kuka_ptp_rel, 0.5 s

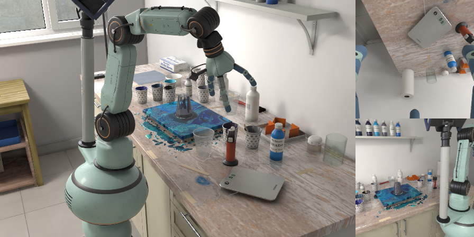R joints 69 2 82 24 82 -118, 260 -383 1343, 36 -7 -93, 63 76 19, 142, tips 0 -82 147, 71 41 147, -71 41 147. Torso joints 298. Base. Camera -422 -1382 1800, 40 82 -41, 89 -45 -2

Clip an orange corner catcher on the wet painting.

PTP_REL {A1 -0.62, A2 0.01, A3 0.60, A4 -1.05, A5 -0.60, A6 0.33}
SET_torso({t1 5.4})
SET_base({forward -0.2, left -0.1, turn_left 0.00})
